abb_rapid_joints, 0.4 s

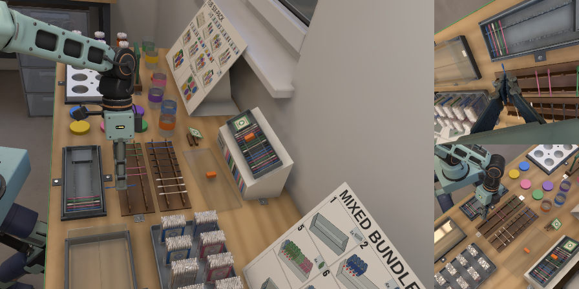R joints -112 -25 -80 126 -46 73 39, 376 13 58, 11 -32 -94, -25 91 -34, 0. Torso joints 135. Camera 480 -592 701, 13 77 -63, 98 -2 18
MoveAbsJ [-111.8,-25.0,-79.5,126.0,-46.3,72.7,38.7], vmax, fine, tool0;
g_MoveTo 0.5;
Set_torso [135.5];

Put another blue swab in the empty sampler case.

MoveAbsJ [-98.6,-29.8,-59.4,136.8,-44.3,76.0,46.8], vmax, fine, tool0;
g_MoveTo 0.0;
